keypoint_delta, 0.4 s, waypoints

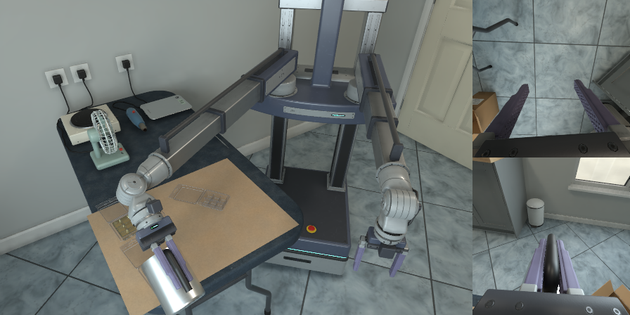R -123 649 422, 54 46 -70, -79 0 -61, 16. L 354 777 534, 0 100 0, 98 0 -21, 80. Camera 835, -1 60 80, 100 1 0

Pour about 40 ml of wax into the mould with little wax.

R497499504487500489512500509 L500500500500500500500500500
